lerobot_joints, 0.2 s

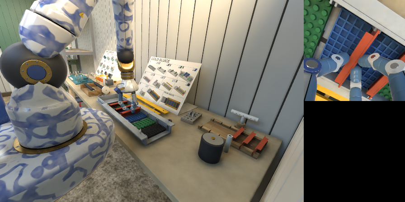R joints 3 30 35 129 -43 36 -24, 373 134 51, 2 -12 -99, -1 99 -12, 14, tips 0 -17 147, 11 9 145, -10 9 145. Torso joints 579. Base. Camera 60 -398 348, 59 71 -38, 78 -63 4
{"j1.pos": 2.8, "j2.pos": 30.1, "j3.pos": 35.1, "j4.pos": 129.1, "j5.pos": -42.5, "j6.pos": 35.8, "j7.pos": -24.3, "grip.pos": 10, "thumb_x.pos": 0.0, "thumb_y.pos": -17.4, "thumb_z.pos": 147.0, "index_x.pos": 10.8, "index_y.pos": 8.9, "index_z.pos": 145.0, "middle_x.pos": -10.2, "middle_y.pos": 8.8, "middle_z.pos": 145.3, "t1.pos": 578.6, "forward.pos": 0.0, "left.pos": 0.0, "turn_left.pos": 0.0}

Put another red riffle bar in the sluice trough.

{"j1.pos": 1.7, "j2.pos": 31.2, "j3.pos": 33.9, "j4.pos": 129.2, "j5.pos": -44.0, "j6.pos": 34.8, "j7.pos": -22.9, "grip.pos": 0, "thumb_x.pos": 0.0, "thumb_y.pos": -9.2, "thumb_z.pos": 143.6, "index_x.pos": 7.7, "index_y.pos": 4.7, "index_z.pos": 143.1, "middle_x.pos": -7.7, "middle_y.pos": 3.0, "middle_z.pos": 143.5, "t1.pos": 578.6, "forward.pos": 0.0, "left.pos": -0.2, "turn_left.pos": 0.0}
